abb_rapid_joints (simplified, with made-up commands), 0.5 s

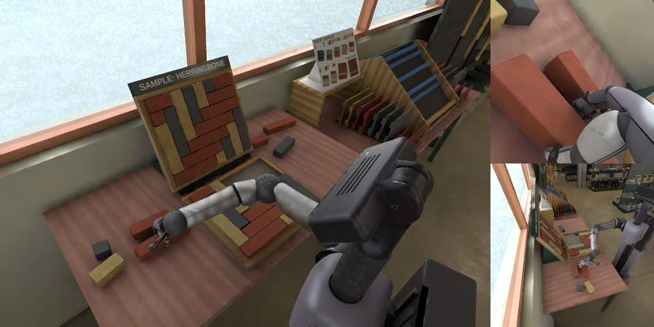R joints 88 19 78 75 -127 -69 83, 623 -15 829, 0 0 -100, 96 -26 0, 47, tips 12 10 105, 18 68 105, 4 69 105, -11 68 102. Torso joints 715. Base. Camera 100 357 1720, 37 -65 -66, -84 -54 6
MoveAbsJ [88.0,18.8,77.5,75.2,-126.5,-68.6,83.5], v10, fine, tool0;
g_MoveTo 46.6;
Set_thumb [12.5,9.5,104.7];
Set_index [17.6,68.2,105.4];
Set_middle [3.7,69.3,105.4];
Set_ring [-10.7,68.1,102.4];
Set_torso [714.6];
Set_base [0.0,0.0,0.0];

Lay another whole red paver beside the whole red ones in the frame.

MoveAbsJ [89.0,19.3,77.8,76.4,-125.8,-69.5,83.3], v10, fine, tool0;
g_MoveTo 27.9;
Set_thumb [14.5,41.5,96.6];
Set_index [16.8,48.5,101.3];
Set_middle [3.5,57.1,103.2];
Set_ring [-9.8,63.3,101.4];
Set_base [0.2,0.1,0.0];
